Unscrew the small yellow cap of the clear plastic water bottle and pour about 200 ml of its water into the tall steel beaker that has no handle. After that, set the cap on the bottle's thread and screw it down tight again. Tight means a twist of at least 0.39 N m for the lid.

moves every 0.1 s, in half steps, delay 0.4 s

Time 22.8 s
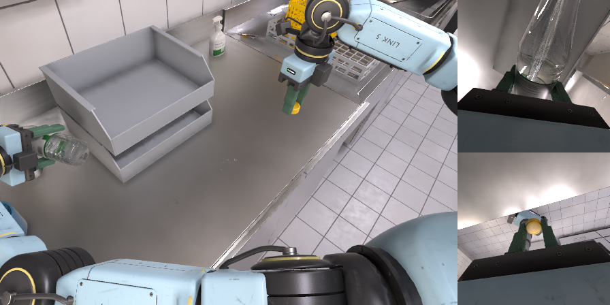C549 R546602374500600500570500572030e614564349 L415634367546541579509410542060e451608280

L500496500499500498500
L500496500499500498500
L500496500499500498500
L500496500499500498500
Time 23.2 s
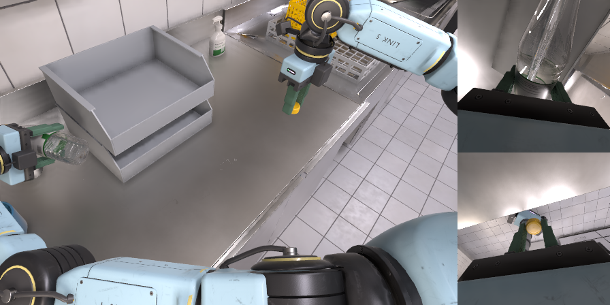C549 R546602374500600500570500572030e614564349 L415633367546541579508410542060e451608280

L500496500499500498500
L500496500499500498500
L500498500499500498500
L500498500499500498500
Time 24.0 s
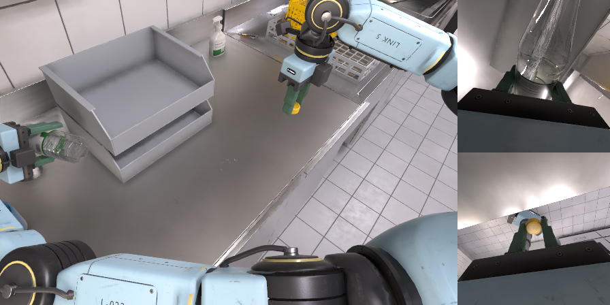C549 R546602374500600500570500572030e614564349 L415632367548540578505410543060e451607282

L500514500504500511500
L502530499508500525500
L499536498511500532500
L497532499511500532500
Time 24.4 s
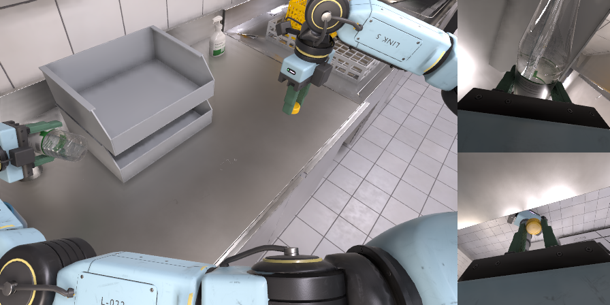C549 R546602374500600500570500572030e614564349 L415631367548540578504410543060e450607282

L498518501509500520500
L500506500
L500500500501500502500
hold
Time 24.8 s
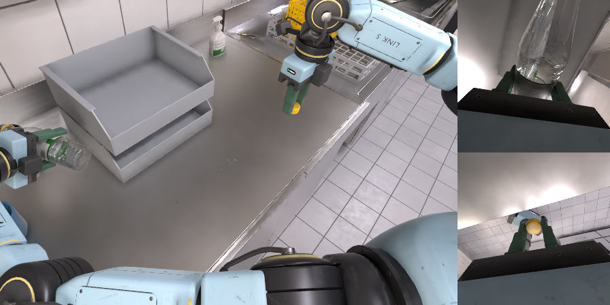C549 R546602374500600500570500572030e614564349 L415638367539544581523410537060e451611275

hold
hold
hold
hold
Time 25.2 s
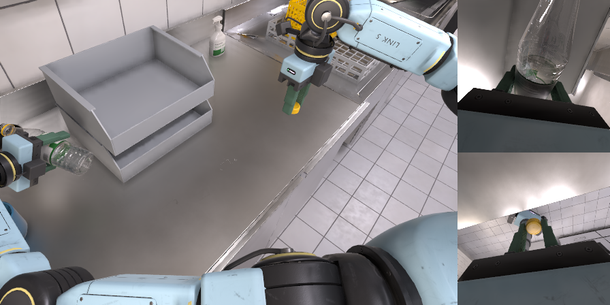C549 R546602374500600500570500572030e614564349 L415639367538544582527410536060e451612274

hold
hold
hold
hold
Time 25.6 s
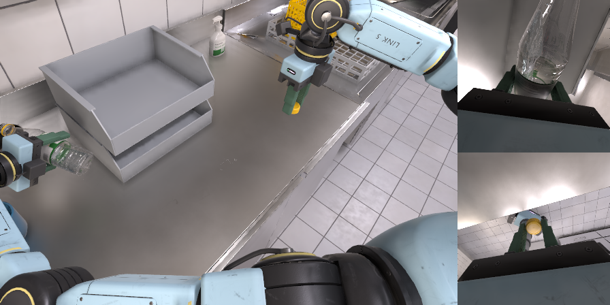C549 R546602374500600500570500572030e614564349 L415639367538544582527410536060e451612274

hold
hold
hold
hold
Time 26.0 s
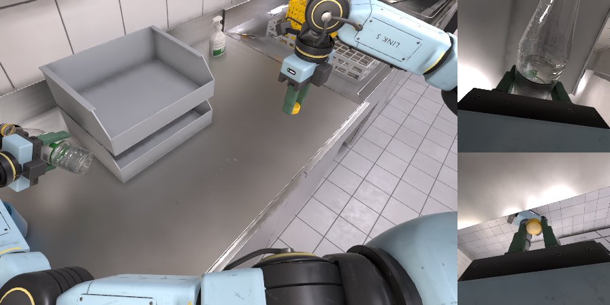C549 R546602374500600500570500572030e614564349 L415639367538544582527410536060e451612274

hold
hold
hold
hold
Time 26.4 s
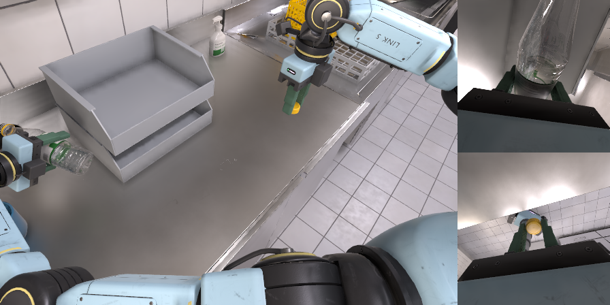C549 R546602374500600500570500572030e614564349 L415639367538544582527410536060e451612274

hold
hold
hold
hold
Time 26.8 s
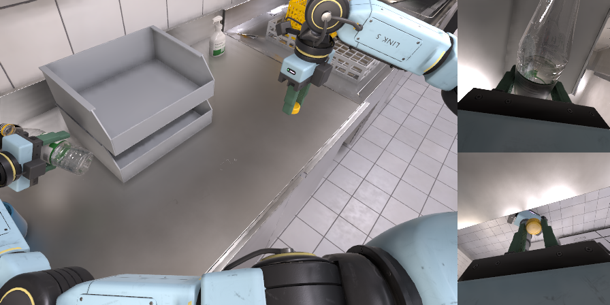C549 R546602374500600500570500572030e614564349 L415639367538544582527410536060e451612274

hold
hold
hold
hold
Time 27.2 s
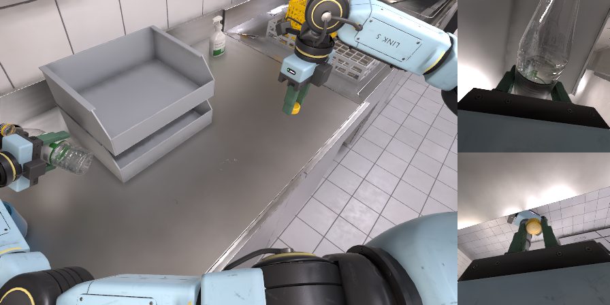C549 R546602374500600500570500572030e614564349 L415639367538544582527410536060e451612274

hold
hold
hold
hold
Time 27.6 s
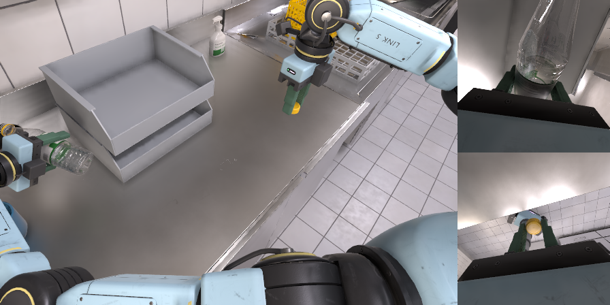C549 R546602374500600500570500572030e614564349 L415639367538544582527410536060e451612274

L522502482506504504500e506520468
L547504465512508511500e515536430
L569506448516512518500e526548407
L584504441520514521500
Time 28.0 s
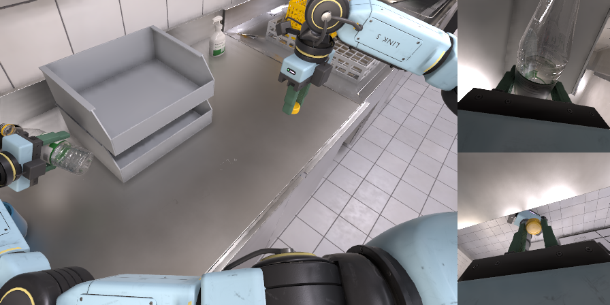C549 R546602374500600500570500572030e614564349 L415639367538544582527410536060e451612274

L593504444522516522500
L603504453523516524500
L607506467522518522500
L611508480522518522500
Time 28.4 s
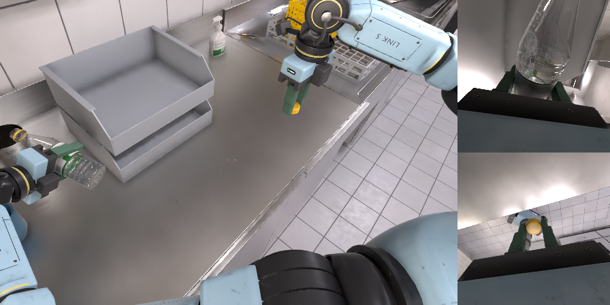C549 R546602374500600500570500572030e615564349 L428640358539540583540411524060e457622256

L609506493522516522500
L613508503522516522500
L613506509522518522500
L613506515522518522500e547538497
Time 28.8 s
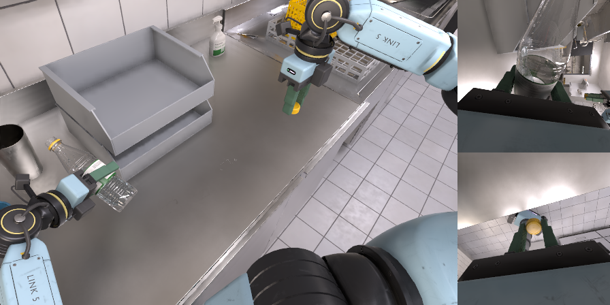C549 R546602374500600500570500572030e614564349 L450642350542534584557418504060e469632242

L611506522522516522500
L608506527522516522500
L605506530522516522500
L606506534522516522500
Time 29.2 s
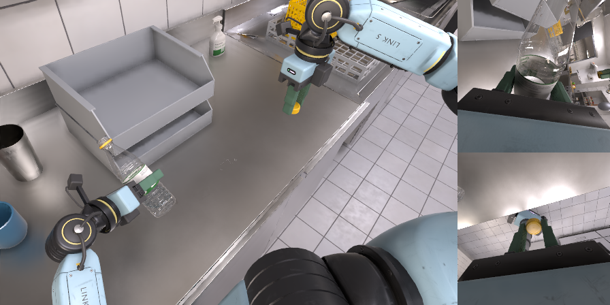C549 R546602374500600500570500572030e615564349 L475643352546528584570430484060e479640238

L607506536520516523500
L606508539521516525500
L604508539523516524500
L602506540522516522500
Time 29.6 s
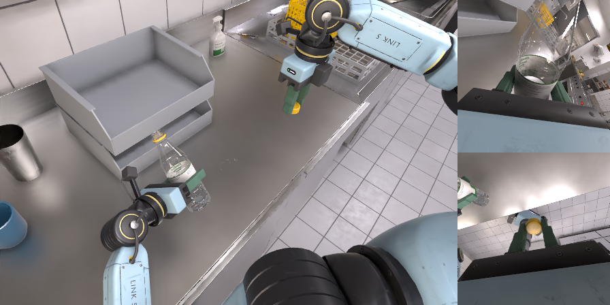C549 R546602374500600500570500572030e615564349 L497645359552522583578447466060e487646242

L604506539520514523500
L604508539520514523500e537526553
R500506500 L601510538520516523500e540524556
R500514500 L599510539520516523500
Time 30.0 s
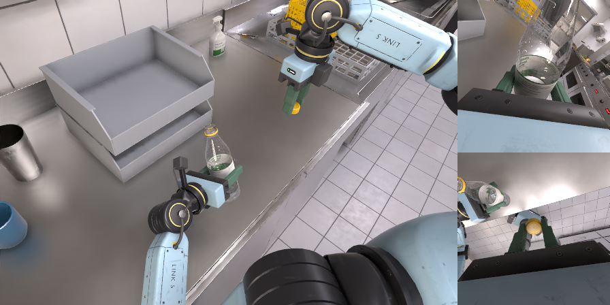C549 R546602374500600500570500572030e614564349 L520646368557519580580469450060e491651250

R500522500 L582508532517512520500
R500524500 L558506521511508513500
R500516500 L531504511504504507500
hold
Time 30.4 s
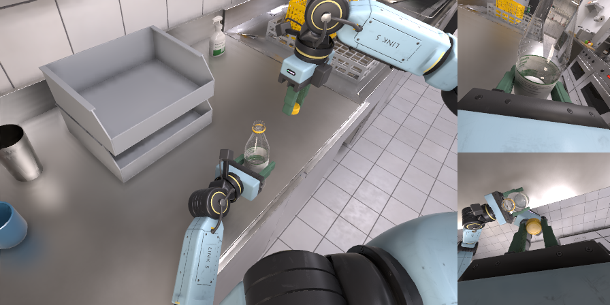C549 R546604374500600500570500572030e615565349 L542648376563517576578492438060e499656262

hold
hold
hold
hold
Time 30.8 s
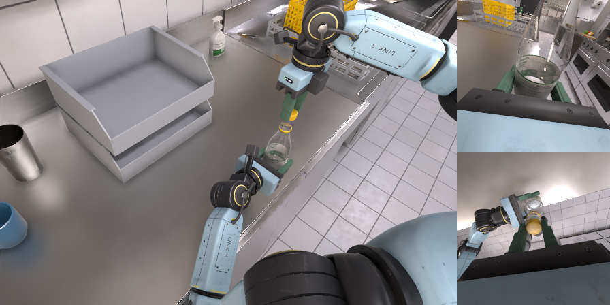C549 R546607374500600500570500572030e615566350 L550649379564517575576500435060e503658267

hold
hold
hold
hold
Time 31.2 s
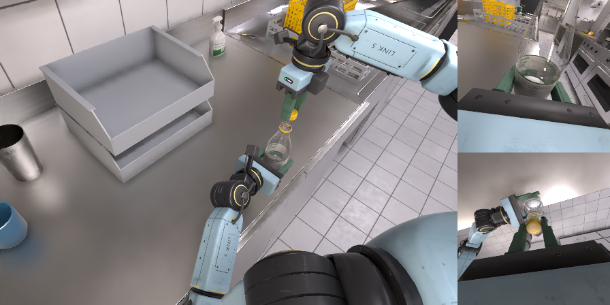C549 R546607374500600500570500572030e615566350 L550649379564517575576500435060e503657267

R499514498
R499526498
R500526500
R500518500
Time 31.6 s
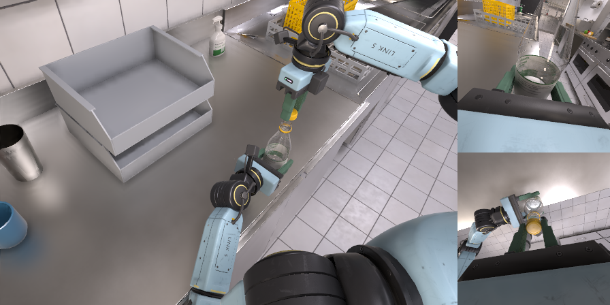C549 R546607374500600500570500572030e615566350 L550649379564517575576500435060e503657267

R500516500
R500516500
R500516500
R500514500
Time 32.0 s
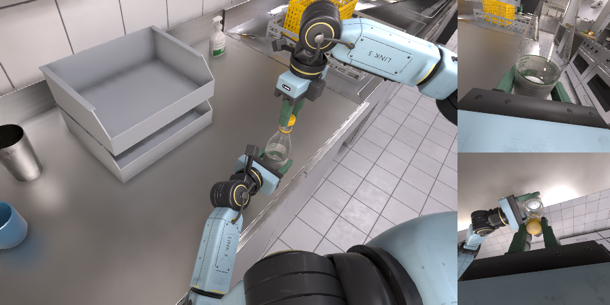C549 R546612374500600500570500572030e616569351 L550649379564517575576500435060e503657267

R500508500
hold
hold
R500502500500526500500
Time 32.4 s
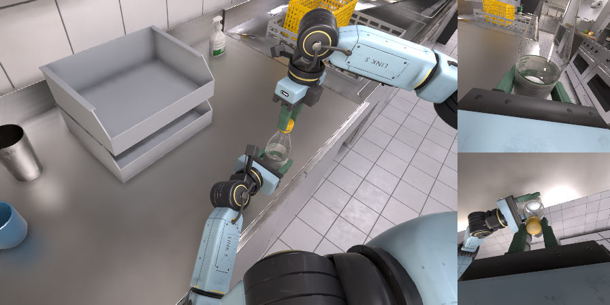C549 R546615374500600500570500572030e616571351 L550649379564517575576500435060e503657267

R500502500500556500500
R500504500499584498500
R500504500499602498500
R499502498500612500500
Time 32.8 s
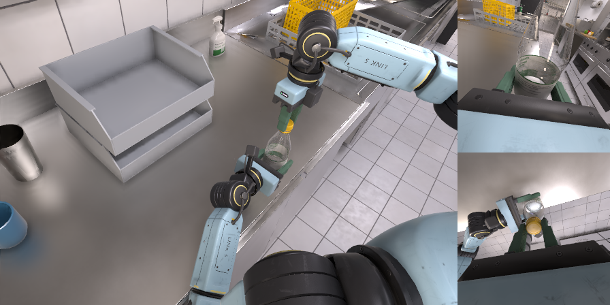C549 R546615374500600500574500567030e616571351 L550649379564517574576500435060e503657267

R499502498500612500500
R500502500500612500500
R500502500500612500500
R500502500500612500500
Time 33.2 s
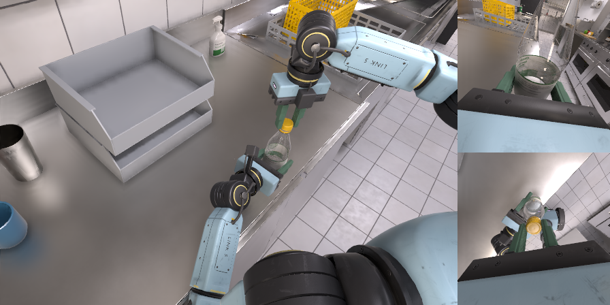C549 R546615374500600500600500503030e616570351 L550649379564517574576500435060e503657267

R500502500500612500500
R500502500500612500500
R499502498500612500500
R499502498500612500500
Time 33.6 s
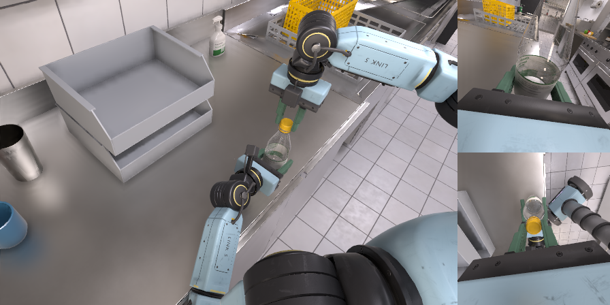C549 R546615374500600500571500429030e616570351 L550649379564517574576500435060e502657267

R500502500500610500500
R500502500500612500500
R500502500500610500500
R500500500500610500500
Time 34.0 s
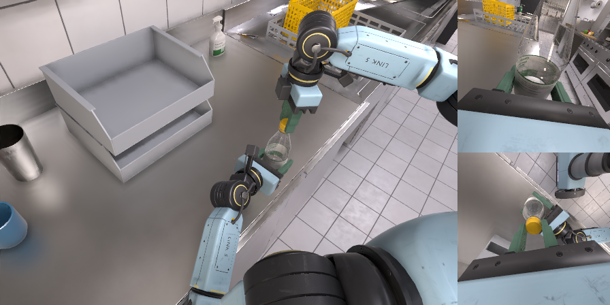C549 R546615374500600500495500400030e616569351 L550649379564517574576500435060e502657267

R500500500500612500500
R500500500500612500500
R500500500500612500500
R500500500500612500500
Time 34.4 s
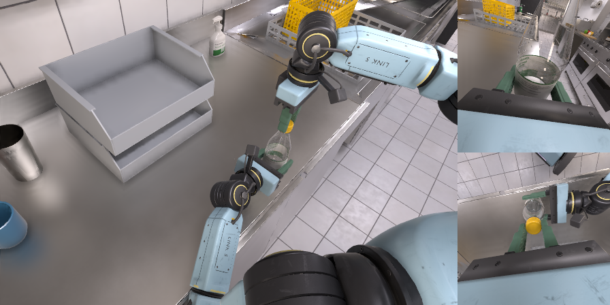C549 R546616374500600500424500435030e617568351 L550649379564517574576500435060e502657267

R500500500499608498500
R500500500500598500500
R500500500500588500500
R500500500500574500500
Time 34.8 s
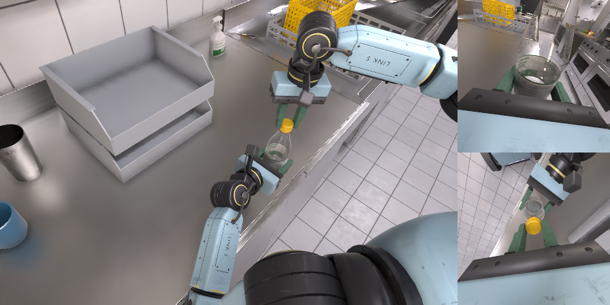C549 R546616374500600500401500513030e617567350 L550649379564517574576500435060e502657267

R498500501500562500500
R498500501500552500500
R500500500500544500500
R501500502502528499500
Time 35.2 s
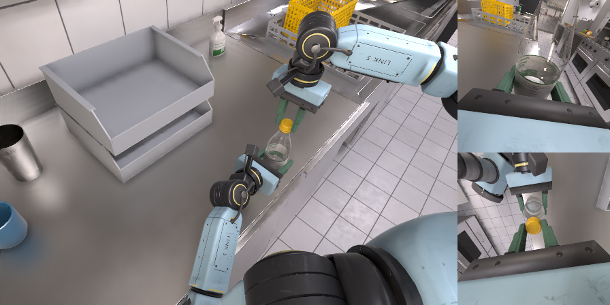C549 R546616374500600500427500569030e617566350 L550649379566517573574500433060e501657267

L498500501500496500506
hold
R501500502
hold
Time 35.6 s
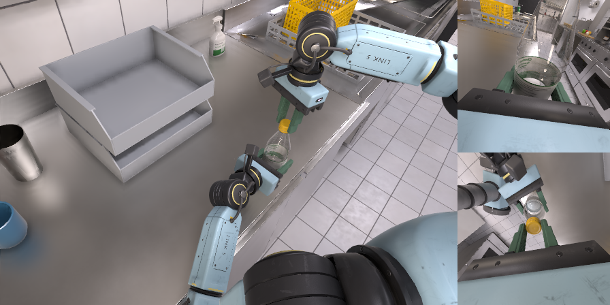C549 R546616373499600499448500586030e616566350 L550649379566517573574500433059e501657268

hold
hold
R501500502502502499530
hold
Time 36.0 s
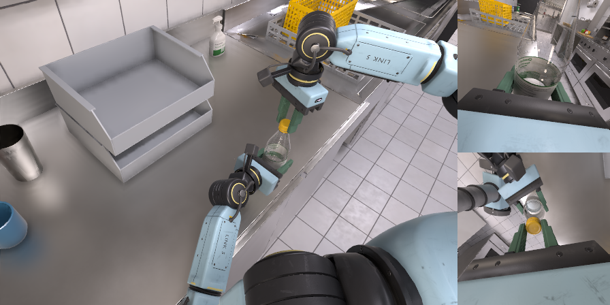C549 R546616373500600499449500586030e616565350 L550648379566517573574500433059e501657268

hold
hold
hold
hold
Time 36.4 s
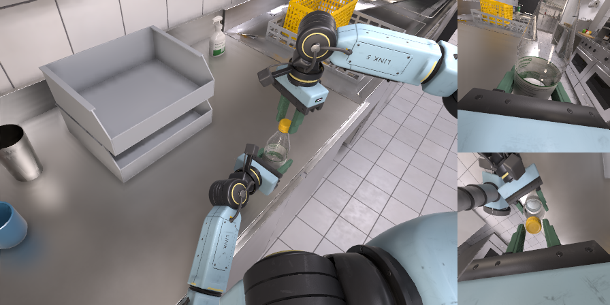C549 R546616374500600500449500586050e617565350 L550649380565517574575500434059e502657267

hold
hold
R500476500500500500540
R503452497500500500540 L496500501
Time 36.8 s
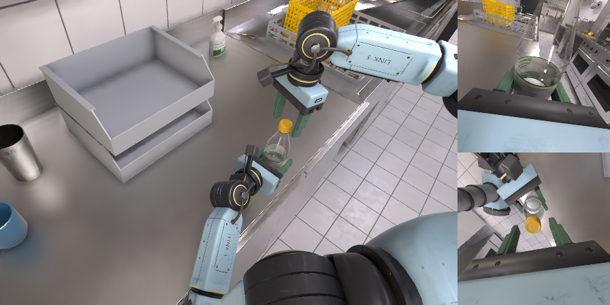C549 R546616374500600500450500586060e617565350 L550649380565517574576500435059e502657267

R511436488506496504540 L484500514
R521434480512492511533 L470500531
R534446470518488515500 L456500546
R543462458520486516500 L446504554
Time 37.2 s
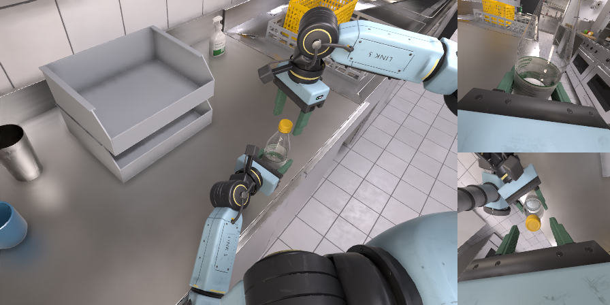C549 R546611374500600500450500586078e616563350 L550649380565517574576500434059e502657267

R549472450523486518500 L441514557
R547478451521486518500 L446524552
R541484459516488516500 L465528535
R528488472512492511500 L487528513
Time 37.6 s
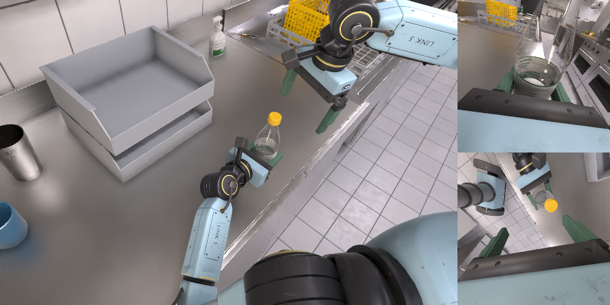C549 R553599367489599512444484581110e632555352 L541649388565517574575500434059e497655275

R514494485506496504500 L498522501
L500514500
hold
L500502500
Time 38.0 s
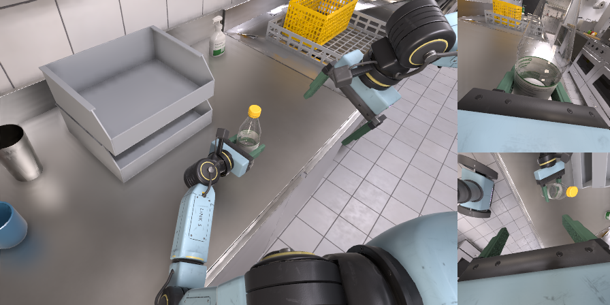C549 R561595358476594524440466573110e648552352 L533654396565517574575500434059e495654281

hold
hold
R500500500 L500502500498500501531
hold
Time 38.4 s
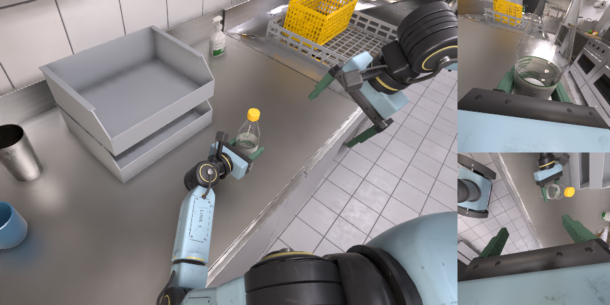C549 R562595358476594524440466572110e649552352 L533656396565517575576500435059e496654280

hold
hold
hold
hold
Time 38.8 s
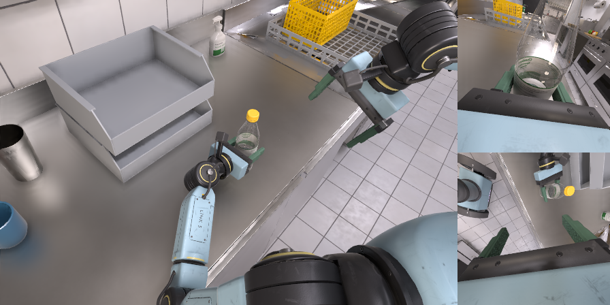C549 R562595358476594524440466572110e648552352 L533656396564517574576500435078e496654280

L493494492500500500520
L479486475
L466472461e478496465
L458452455
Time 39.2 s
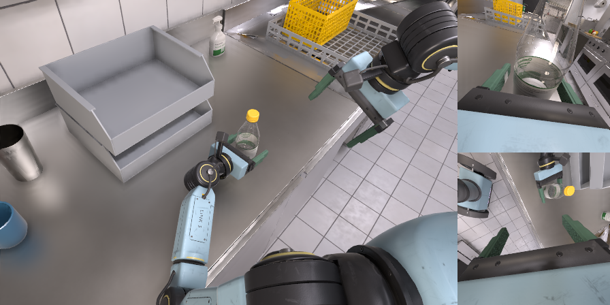C549 R562595358476594524440466572110e648552352 L533656396564517574576500435090e496654280

L461436458
L467426463
L470422468
L473418469
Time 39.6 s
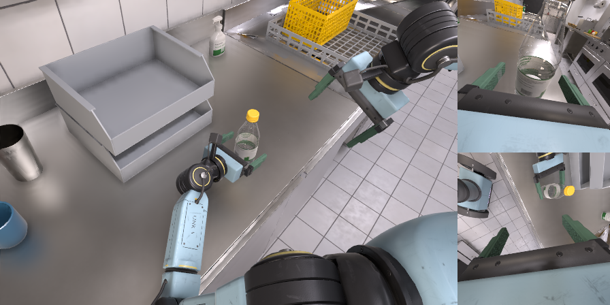C549 R562595358476594524440466572110e649553352 L527650389564517575576500435110e491653274

L477428474
L483442480
L490464489
L496484495
